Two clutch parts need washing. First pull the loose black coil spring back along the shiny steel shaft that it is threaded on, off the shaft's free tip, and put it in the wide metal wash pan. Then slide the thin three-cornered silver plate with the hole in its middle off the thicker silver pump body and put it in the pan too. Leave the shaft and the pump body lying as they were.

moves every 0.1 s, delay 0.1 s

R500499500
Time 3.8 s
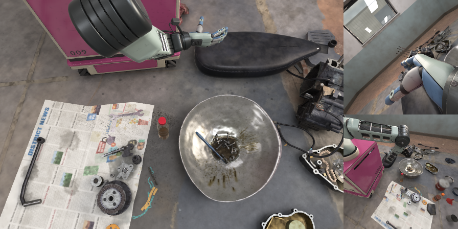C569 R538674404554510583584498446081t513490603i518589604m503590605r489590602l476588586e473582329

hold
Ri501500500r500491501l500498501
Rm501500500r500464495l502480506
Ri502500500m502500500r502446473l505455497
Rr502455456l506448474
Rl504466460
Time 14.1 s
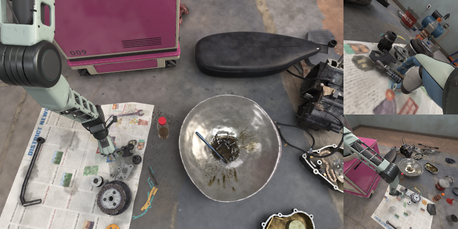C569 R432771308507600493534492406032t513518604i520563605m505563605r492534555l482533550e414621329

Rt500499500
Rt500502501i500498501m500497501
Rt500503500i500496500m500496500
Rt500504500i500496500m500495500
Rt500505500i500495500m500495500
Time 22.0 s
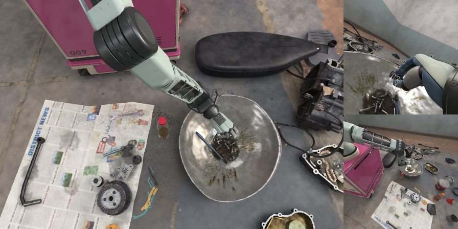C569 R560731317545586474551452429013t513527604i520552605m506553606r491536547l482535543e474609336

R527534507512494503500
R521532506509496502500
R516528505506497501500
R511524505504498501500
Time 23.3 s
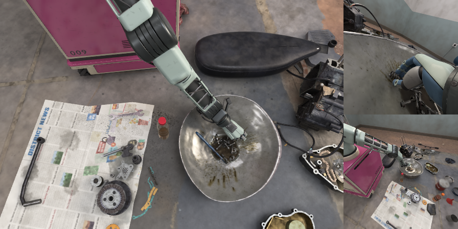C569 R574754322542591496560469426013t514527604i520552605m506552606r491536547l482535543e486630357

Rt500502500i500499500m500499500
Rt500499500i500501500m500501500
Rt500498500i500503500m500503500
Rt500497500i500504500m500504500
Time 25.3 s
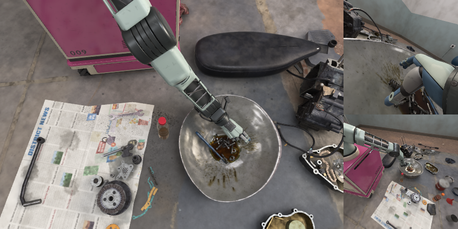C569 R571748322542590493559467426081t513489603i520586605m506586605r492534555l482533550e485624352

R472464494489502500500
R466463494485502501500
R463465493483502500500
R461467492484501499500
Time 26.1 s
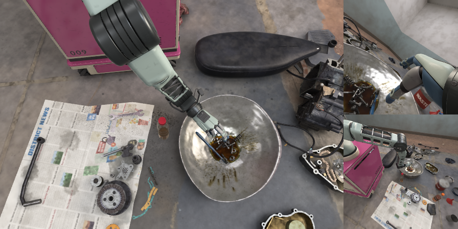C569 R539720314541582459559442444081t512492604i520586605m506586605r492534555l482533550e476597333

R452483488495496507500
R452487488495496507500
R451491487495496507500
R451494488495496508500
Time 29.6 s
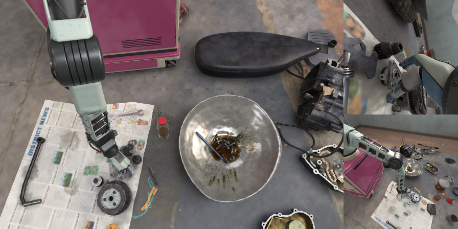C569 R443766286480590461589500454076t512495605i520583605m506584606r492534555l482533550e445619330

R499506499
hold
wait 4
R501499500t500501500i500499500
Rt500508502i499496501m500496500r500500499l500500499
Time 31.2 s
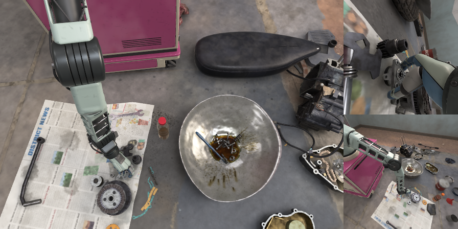C569 R443769285480590461589500454066t513500605i520579605m505578605r492534555l482533550e443623332

Rt500504500
Ri500499500l500500499
Rt500505501i500499501m500497500r500500498l500500498
Rl501500498
Rt500506500i500496500m500495499r500500497l501500498
Rl501500498
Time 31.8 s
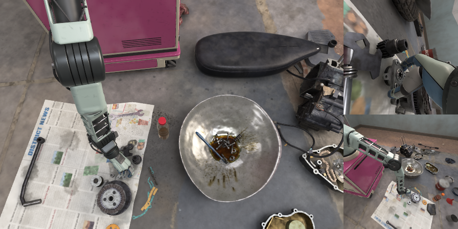C569 R443769285480590461589500454062t513502605i520577606m505576605r492534554l482533549e443623332

Rr500500498l500500498
Ri500498500m500496500r500500498l500500498
hold
Rr500501498l500501499
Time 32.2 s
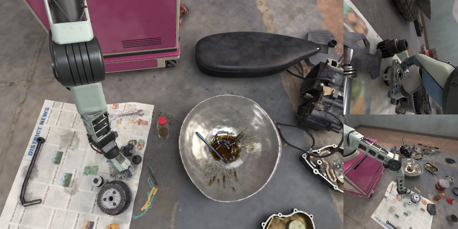C569 R443769285480590461589500454061t513502604i520575605m505575605r492534551l482533546e443623332

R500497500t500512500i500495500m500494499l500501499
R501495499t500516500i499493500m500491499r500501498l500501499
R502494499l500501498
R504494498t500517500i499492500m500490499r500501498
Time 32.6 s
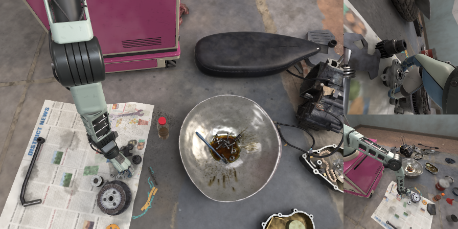C569 R444768285480590461589500454060t513502604i520575605m506575605r492535549l482534545e444622331

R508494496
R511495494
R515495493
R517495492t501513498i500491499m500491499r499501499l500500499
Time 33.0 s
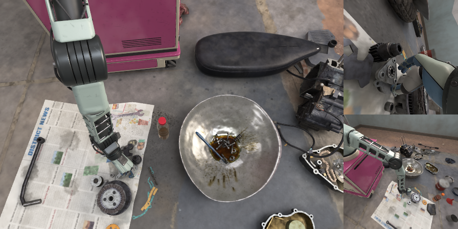C569 R447766283480590461589500454039t513516605i519568605m505566604r492535548l482535543e445620331

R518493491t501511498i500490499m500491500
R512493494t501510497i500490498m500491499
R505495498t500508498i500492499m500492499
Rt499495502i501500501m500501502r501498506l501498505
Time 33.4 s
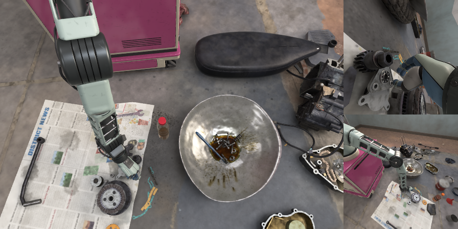C569 R453764280480590461589500454017t514528602i519557604m505556603r491536547l482535543e449618331

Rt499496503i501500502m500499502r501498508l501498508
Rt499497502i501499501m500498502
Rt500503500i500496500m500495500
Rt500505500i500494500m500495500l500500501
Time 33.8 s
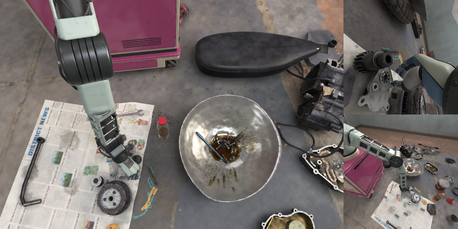C569 R454764280480590461589500454018t512525604i520556605m506554605r492534555l482533550e449618331

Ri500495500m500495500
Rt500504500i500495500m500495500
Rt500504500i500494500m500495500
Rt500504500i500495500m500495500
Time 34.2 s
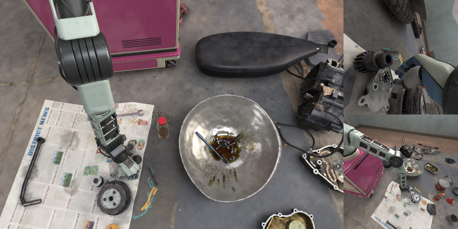C569 R454764280480590461589500454006t513530604i520550605m506548605r492534555l482533550e449618331

Rt500504500i500494500m500495500
R500497500t500492500i500507500m500509500
R500493501501498500500t500483500i501519500m500515499
R500490502502495500500t500475500i500522500m500525500
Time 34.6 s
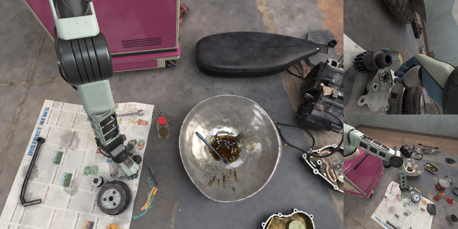C569 R454764280480590461589500455006t513530605i520548606m506548605r492534555l482533550e449618331

R499490502504492500500t500473500i500524500m500524501
R499491502505490500500t500477500i499523499m500525500
R499491503506488500500t500484499
R499492504507486500500
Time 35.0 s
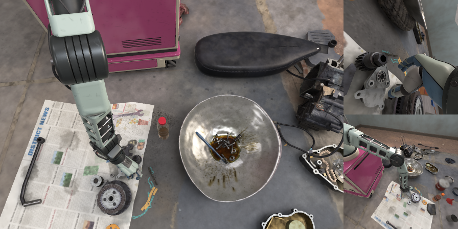C569 R454760281485592465594503467066t513500605i520579606m506578606r492534555l482533550e448613328

R498492505508485501500
R499492506508485501500t500499500
R499492506508485500500
R499493506507485500500
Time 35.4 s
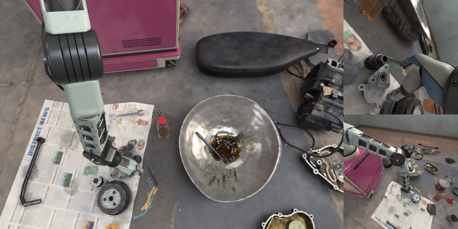C569 R453757283491596473599506489076t513495604i520584605m506583605r492534555l482533550e446610326

R498494507507485500500
R499495508507486500500
R498497508507488500500
R499498506506490500500
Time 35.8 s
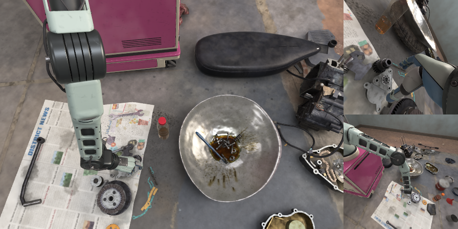C569 R453755287496598482599506512076t513495604i520584605m506583605r492534555l482533550e447610327

R500500505504492501500
R500501503502495501500
hold
hold
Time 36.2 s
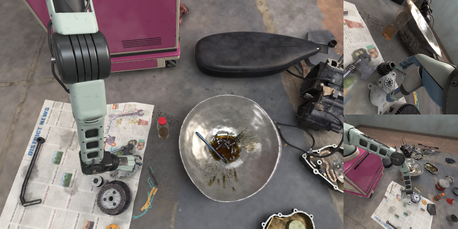C569 R452755289497599487597506522076t513495604i520584605m506583605r492534555l482533550e449612328

R500499500500500500500
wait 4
R501507497t500499500i500502500m500502500
R503515495
R502520497t500499500
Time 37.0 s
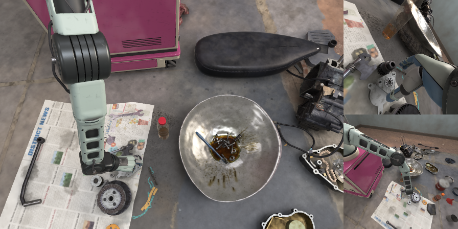C569 R453757288497599487597506522077t513495604i520584605m506584605r492534555l482533550e448615329

R501522497
R501518498
R500513500
R500506500
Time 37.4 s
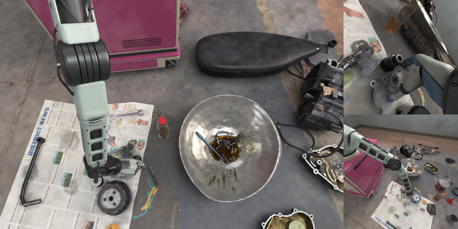C569 R454766287497599487597505522079t512493604i520586605m506585605r492534555l482533550e444626334

R500501500
hold
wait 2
Rt500503501i500498501m500499500
R501500501t500508501i500495501m500496500r500500499l500500499
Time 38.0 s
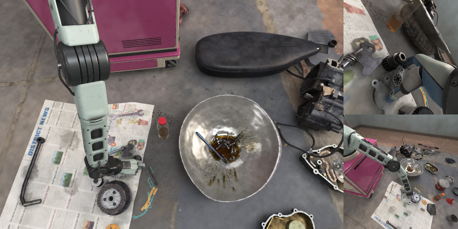C569 R454768287497599487597506522079t512493604i520586605m506585605r492534555l482533550e443629335

Rt500502500i500498500m500499500r500499500l500500499
Rt500506501i500496500m500497500r500500499
Rt500498499i500500499m500499500r500500501l500500501
Rt500503500i500499500m500496500l501500500
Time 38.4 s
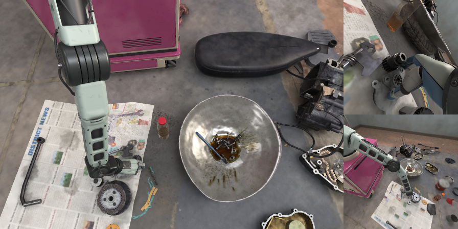C569 R454768287497599487597506522070t513499605i520581606m506582605r492534554l482533549e443629335

Rt500500499i500497500m500496500l500500501
Rt500502499i500495500m500495500
Rt500502499m500495500
Rt500504500i500496500m500499500
Ri500499500m500499500l500500499
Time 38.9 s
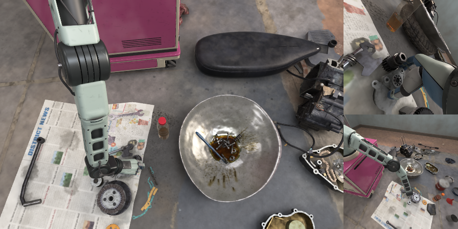C569 R454768287497599487597506522065t513500604i520577605m506578605r492534555l482533550e443629335

Rt500507501m500498500r500500497l501500498
Rt500506501m500497500
Rt500507501i500497501m500495500l501500498
Ri500496500r499500498l500500498
Rr499500498l500500498
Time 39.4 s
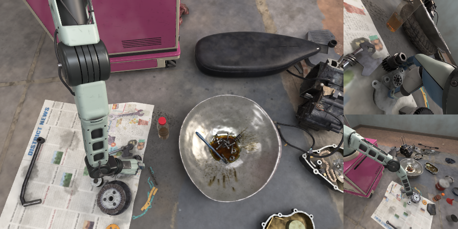C569 R454768287497599487597506522063t513502605i520577606m506578605r492534553l483533548e443629335

Rr500500498
hold
Rt500507500i499498500r500501498l500501499
Rm500495500
R500498500t500512500i499495501m500493500l500501499
Rt500515500i499494501m500491500r500501498l500501498
R502497499m500491499
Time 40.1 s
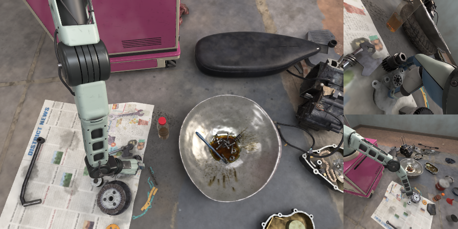C569 R454768287497599487597506522062t513502605i520576605m505578605r492535550l482534545e443629335

R504496497i499494500
R507496495r500501499l500501499
R508496495
R509496494
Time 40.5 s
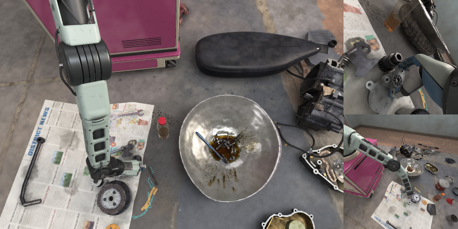C569 R456767285497599487597506522061t513502605i520575606m505577605r492536548l482535544e444629335

R511495492
R512492492
R512489492
R510485493
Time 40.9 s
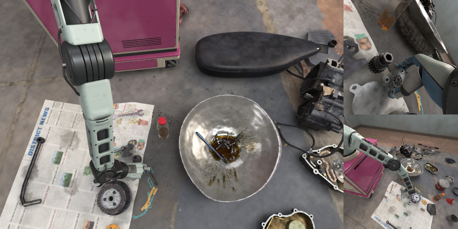C569 R461765282497599487597506522061t513502605i520575606m505577605r492536547l482535543e446629336

R508482495
R507479495
R505478497
R503483499
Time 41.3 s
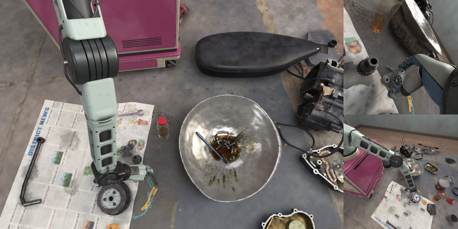C569 R464757279497599487597506522061t513502605i520575606m505577605r492536547l482535543e450621333

R501492500
hold
hold
R503489502499500499500
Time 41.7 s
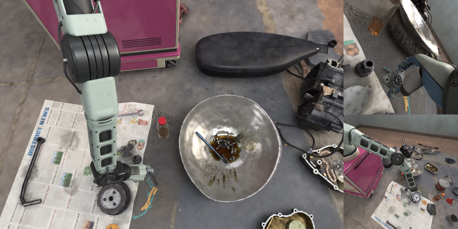C569 R465754279497599487597506522061t513502605i520575606m505577605r492536547l482535543e453616331

R507477504498500498500
R511468506495500497500
R512465510492499497500
R515462512489499495500
